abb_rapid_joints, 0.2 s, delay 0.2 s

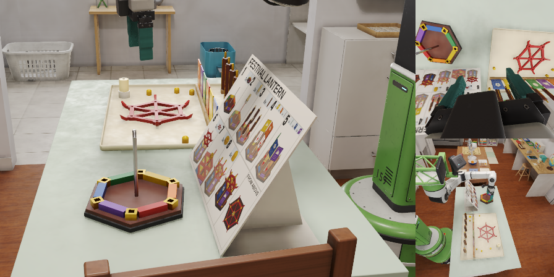R joints -73 77 80 91 -81 -100 -28, 769 208 284, -3 -7 -100, 21 -97 7, 94. Torso joints 512. Base. Camera 796 1379 557, -15 -91 -39, -99 15 2
MoveAbsJ [-73.4,76.6,79.9,91.1,-81.1,-100.3,-28.3], vmax, fine, tool0;
g_MoveTo 94.0;
Set_torso [512.1];
Set_base [0.0,0.0,0.0];

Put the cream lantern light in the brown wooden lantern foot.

MoveAbsJ [-66.4,70.5,81.2,93.8,-80.4,-98.3,-49.6], vmax, fine, tool0;
